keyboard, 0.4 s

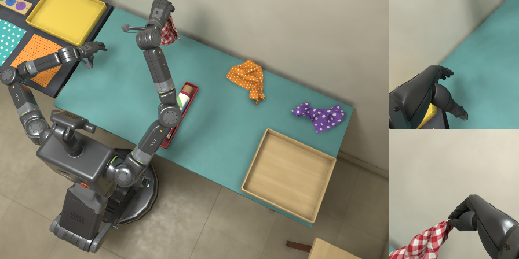R -122 1113 841, 17 78 60, 20 -62 76, 0, tips 15 39 126, 21 51 126, 4 49 126, -13 47 122, -28 49 110. L -495 1494 827, 5 100 8, -57 9 -82, 96, tips 15 12 123, 21 -106 124, 4 -107 125, -13 -107 122, -28 -104 102. Base. Camera 1626, 1 96 28, 100 -1 0

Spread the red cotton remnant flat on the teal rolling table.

R> a49 r9 s21 k1
